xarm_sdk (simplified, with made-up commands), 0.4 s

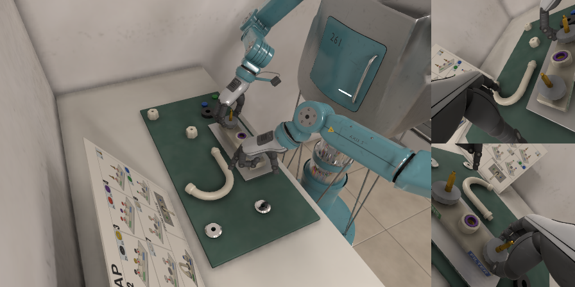R 379 -145 866, 0 -1 -100, 99 17 0, 37, tips 12 20 124, 24 74 125, 5 70 124. L 430 87 893, 0 0 -100, -86 51 0, 72, tips 15 12 123, 15 -105 124, 6 -44 75. Base. Camera 754 497 1480, -33 -64 -70, -90 43 3
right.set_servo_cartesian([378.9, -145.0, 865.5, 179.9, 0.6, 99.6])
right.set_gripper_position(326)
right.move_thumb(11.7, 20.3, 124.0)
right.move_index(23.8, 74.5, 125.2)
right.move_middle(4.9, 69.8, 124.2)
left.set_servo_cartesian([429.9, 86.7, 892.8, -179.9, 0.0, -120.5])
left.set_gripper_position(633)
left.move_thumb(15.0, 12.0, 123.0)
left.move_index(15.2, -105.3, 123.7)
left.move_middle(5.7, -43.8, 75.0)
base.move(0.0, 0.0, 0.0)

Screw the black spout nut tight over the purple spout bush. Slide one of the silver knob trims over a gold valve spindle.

right.set_servo_cartesian([377.2, -138.9, 866.6, 180.0, 0.1, 102.1])
right.set_gripper_position(345)
right.move_thumb(11.9, 19.4, 124.0)
right.move_index(23.5, 76.1, 125.4)
right.move_middle(4.9, 71.0, 124.3)
left.set_servo_cartesian([456.9, 102.7, 882.4, -180.0, 0.0, -115.0])
left.set_gripper_position(409)
left.move_thumb(15.1, -3.8, 123.3)
left.move_index(15.3, -86.3, 119.4)
left.move_middle(5.7, -43.8, 74.7)
base.move(-0.1, 0.2, 0.0)
